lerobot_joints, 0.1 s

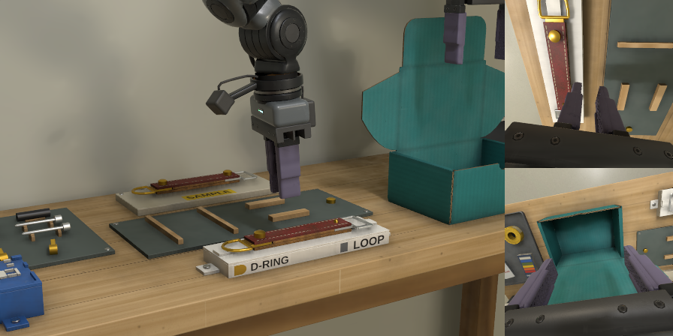R joints -5 7 -52 110 2 -102 50, 253 20 238, 0 0 -100, 0 100 0, 94. L joints -6 46 -28 87 -53 -37 -19, 277 350 74, -2 -9 -100, 98 -19 0, 22. Torso joints 756. Base. Camera -569 899 358, 83 -49 -25, -51 -86 0
{"right_j1.pos": -4.8, "right_j2.pos": 7.0, "right_j3.pos": -52.0, "right_j4.pos": 110.3, "right_j5.pos": 2.4, "right_j6.pos": -101.9, "right_j7.pos": 50.0, "right_grip.pos": 100, "left_j1.pos": -6.1, "left_j2.pos": 45.6, "left_j3.pos": -28.0, "left_j4.pos": 86.7, "left_j5.pos": -53.2, "left_j6.pos": -37.3, "left_j7.pos": -18.9, "left_grip.pos": 23, "t1.pos": 755.6, "forward.pos": 0.0, "left.pos": 0.0, "turn_left.pos": 0.0}

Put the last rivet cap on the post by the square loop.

{"right_j1.pos": -4.9, "right_j2.pos": 7.0, "right_j3.pos": -52.0, "right_j4.pos": 110.3, "right_j5.pos": 2.4, "right_j6.pos": -101.8, "right_j7.pos": 50.0, "right_grip.pos": 100, "left_j1.pos": -0.2, "left_j2.pos": 40.6, "left_j3.pos": -29.7, "left_j4.pos": 83.2, "left_j5.pos": -57.2, "left_j6.pos": -38.7, "left_j7.pos": -18.0, "left_grip.pos": 23, "t1.pos": 755.7, "forward.pos": 0.1, "left.pos": 0.0, "turn_left.pos": 0.0}
